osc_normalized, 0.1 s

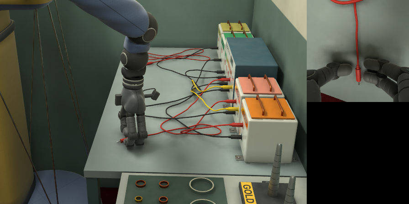R 479 -539 2, -8 -3 -100, 39 -92 0, 21, tips 0 -23 158, 15 20 159, -15 21 160. Base. Camera 605 -1704 682, -4 90 -43, 100 5 0

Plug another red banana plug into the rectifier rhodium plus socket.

[0.000, 0.000, 0.000, 0.000, 0.000, 0.000, 0.73, 0.000, 0.010, -0.001, 0.000, -0.009, 0.002, 0.000, -0.009, -0.001, 0.000, 0.000, 0.000]
